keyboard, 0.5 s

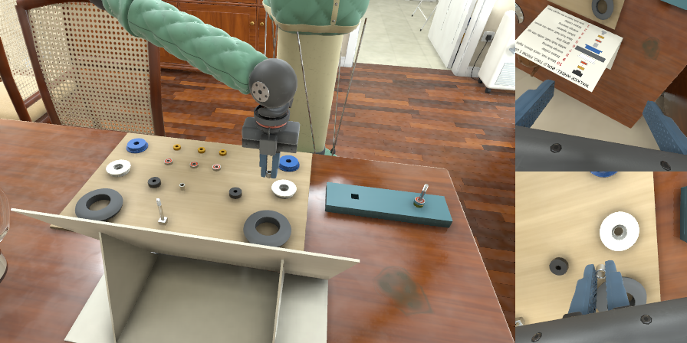R 32 490 592, 0 100 0, 99 0 -17, 12. L 233 66 465, -35 90 -27, 94 33 -12, 110. Camera 578, 1 64 77, 100 -1 0

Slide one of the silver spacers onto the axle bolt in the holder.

R> d114 r19 s12 x4 L> d2
